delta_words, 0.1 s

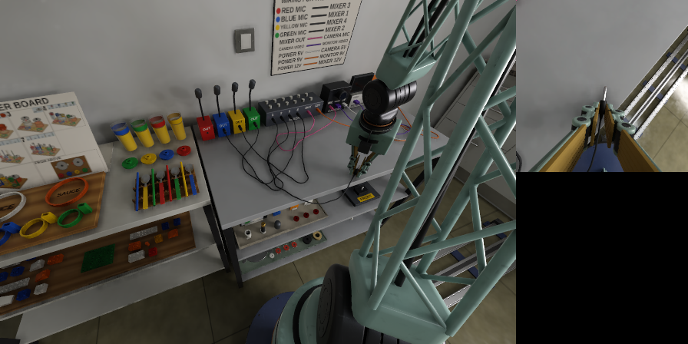R 375 570 533, 17 98 14, 82 -6 -57, 12. Base. Head -22 47. Camera 607, 0 74 68, 100 0 0

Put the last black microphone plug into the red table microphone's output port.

R left 9 up 33 away 2 ccw 2 close 12 B500500500
